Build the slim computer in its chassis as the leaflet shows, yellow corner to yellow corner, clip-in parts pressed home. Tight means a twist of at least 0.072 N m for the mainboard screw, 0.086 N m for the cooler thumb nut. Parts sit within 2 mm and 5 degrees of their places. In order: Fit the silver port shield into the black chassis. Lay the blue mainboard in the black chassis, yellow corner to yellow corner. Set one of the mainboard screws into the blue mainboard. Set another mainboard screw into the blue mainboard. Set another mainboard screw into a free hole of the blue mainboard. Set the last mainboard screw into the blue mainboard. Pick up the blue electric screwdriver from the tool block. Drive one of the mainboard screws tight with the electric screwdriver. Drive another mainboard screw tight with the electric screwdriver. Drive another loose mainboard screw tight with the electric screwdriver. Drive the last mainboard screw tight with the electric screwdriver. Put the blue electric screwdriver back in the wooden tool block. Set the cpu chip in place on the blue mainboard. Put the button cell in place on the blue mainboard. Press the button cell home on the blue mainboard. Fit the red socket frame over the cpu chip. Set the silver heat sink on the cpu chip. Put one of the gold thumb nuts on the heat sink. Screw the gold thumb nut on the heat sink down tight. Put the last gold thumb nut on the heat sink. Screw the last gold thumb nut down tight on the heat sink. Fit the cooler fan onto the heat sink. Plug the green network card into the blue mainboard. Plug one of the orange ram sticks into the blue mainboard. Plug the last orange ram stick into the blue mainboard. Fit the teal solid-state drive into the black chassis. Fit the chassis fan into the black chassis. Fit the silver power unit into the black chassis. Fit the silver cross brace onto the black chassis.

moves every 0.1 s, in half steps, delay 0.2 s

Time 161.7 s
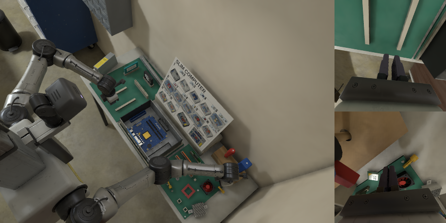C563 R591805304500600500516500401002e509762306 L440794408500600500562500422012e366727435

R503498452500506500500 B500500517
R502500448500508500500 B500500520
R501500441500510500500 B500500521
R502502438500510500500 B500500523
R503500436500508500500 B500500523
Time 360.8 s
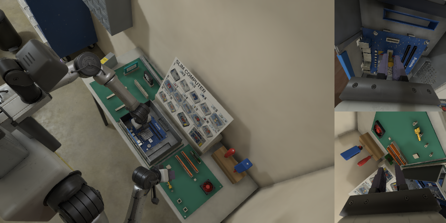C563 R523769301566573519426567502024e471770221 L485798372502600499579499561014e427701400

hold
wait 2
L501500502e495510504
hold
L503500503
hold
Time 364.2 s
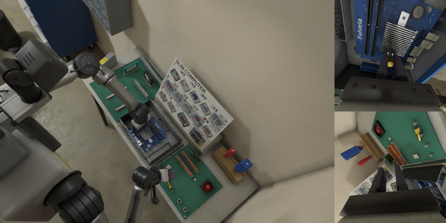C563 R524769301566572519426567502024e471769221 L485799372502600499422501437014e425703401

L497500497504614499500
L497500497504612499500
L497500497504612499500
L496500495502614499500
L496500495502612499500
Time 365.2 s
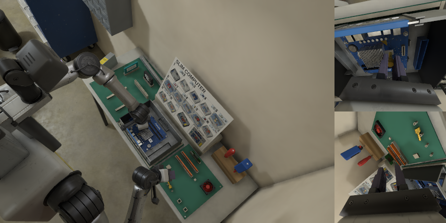C563 R524769301566572519426567502024e471770221 L485799372502600500478501598014e426703401

L497500497500528500500
hold
hold
L500498500
hold
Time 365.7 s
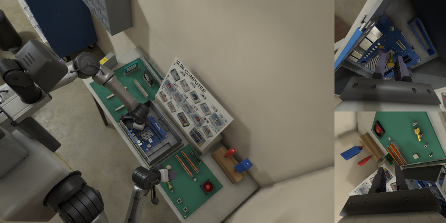C563 R523769301566573519426567502024e471770221 L485799372503600499528500596022e426703401

hold
hold
L500500500500456500500e503494497
L500500500498410501500
L500500500497390500500
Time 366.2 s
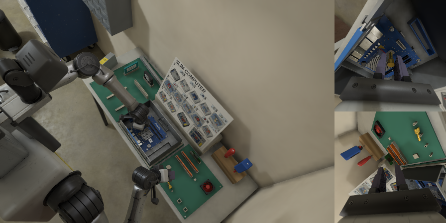C563 R523769301566573519426567502024e471770221 L485798372502600500525500597022e426703401

L500502500497388500500
L500500500497386500500e500498500
L500500500497388500500
L500500500497388500500
L500500500496388501500
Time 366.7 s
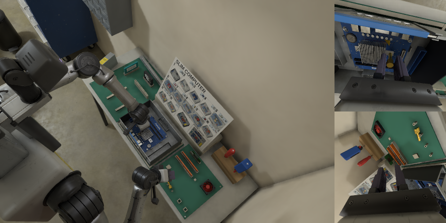C563 R523769301566573519426567502024e471769221 L485798372503600500433502574022e426703401

L500500500496388501500e500498500
L500500500497388500500
L500500500498388501500
L500500500498388501500
L500500500497388500500
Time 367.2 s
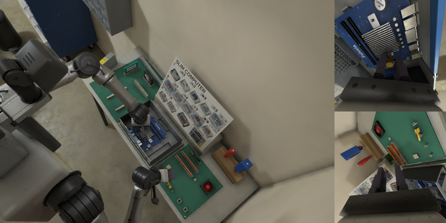C563 R523769301566573519426567502024e471770221 L485799372503600500402502483022e426702401

L500500500497388500500e500496500
L500500500497388500500
L502498499497388500500
L500500500497388500500
L498500501498388501500
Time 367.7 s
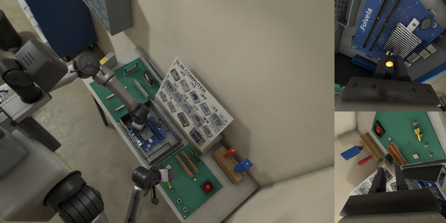C563 R523769301566573519426567502024e471769221 L485799372502600500462501407022e426702401

L499500498498388501500e502498499
L500500497497388500500
R500500500 L500500500497388500500
L498500501497388500500e498498501
L500500500497388500500
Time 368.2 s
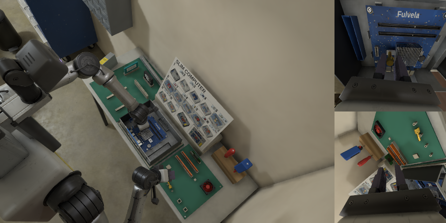C563 R523769301566573519426567502024e471770221 L485798371502600500558498419022e426703401

L502500499497388500500
L500500500497388500500
L500500500497388500500e500498500
L500500500496388501500
L500500500497394503500
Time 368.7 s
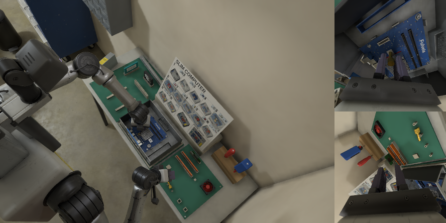C563 R523769301566573519426567502024e471770221 L485798372503600500600497506022e425703402

L500500500498432501500
hold
hold
L500500500500500500487
hold
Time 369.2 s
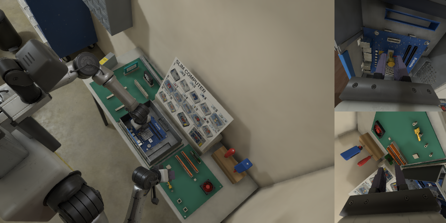C563 R523769301566573519426567502024e471770221 L485798372502600500578498562022e425704402

hold
hold
hold
hold
hold
hold
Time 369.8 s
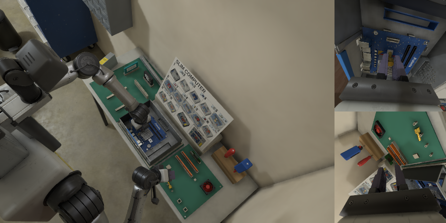C563 R524769301566573519426567502024e471770221 L485798372502600500578498562014e425704402

L496500498500546500500
L496500498503590500500e506494498
L497500500503612500500
L499500498503614500500
L499500498504614499500
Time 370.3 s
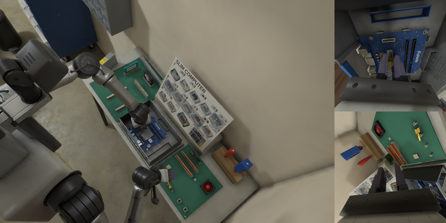C563 R524769301566573519426567502024e471770221 L485798372502600500596498527014e425703402

L499500498503612497500
L499500498502614499500e502494499
L499500498502614499500
L499500498503614500500
L499500498503612500500
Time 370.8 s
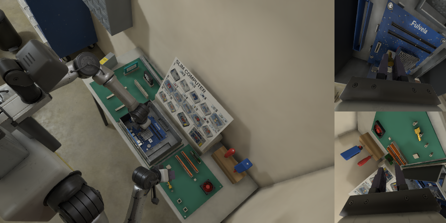C563 R523769301566572519426567502024e471770221 L485798372502600500580498440014e426703401

L499500498502612499500
L499500498502612499500
L499500498502612499500
L500500497504612499500e503494497
L500500497504612499500
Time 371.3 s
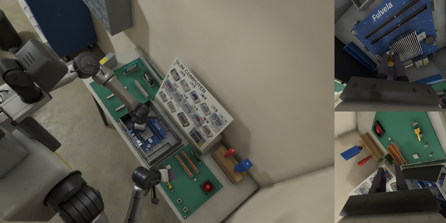C563 R523769301566573519426567502024e471770221 L485798372502600499481500402014e425703401

L500500497503612500500
L499500496503612500500
L499500496502612499500
L499500496502614499500e506496498
L499500496502614499500
